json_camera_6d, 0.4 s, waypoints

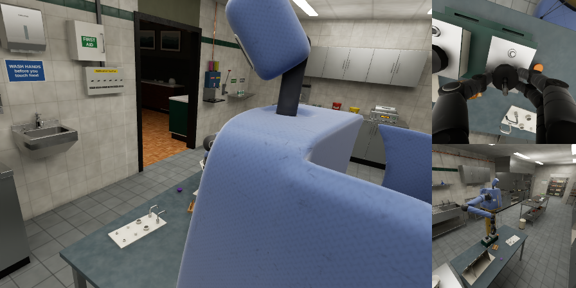R -48 338 1300, -8 94 33, -35 29 -89, 45, tips 0 -33 176, 15 35 178, -15 33 178. Base. Camera 921, 8 -94 -34
{"arm": {"position": [-0.048, 0.338, 1.300], "rotation": [0.933, 0.191, -0.305, -0.350, 0.285, -0.892], "gripper": 0.045, "thumb": [0.000, -0.033, 0.176], "index": [0.015, 0.035, 0.178], "middle": [-0.015, 0.033, 0.178]}, "base": [0.000, 0.000, 0.000]}

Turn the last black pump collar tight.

{"arm": {"position": [-0.048, 0.338, 1.300], "rotation": [0.569, 0.321, -0.757, -0.818, 0.125, -0.562], "gripper": 0.030, "thumb": [0.000, -0.001, 0.164], "index": [0.015, 0.008, 0.170], "middle": [-0.015, 0.006, 0.170]}, "base": [0.000, 0.000, 0.000]}
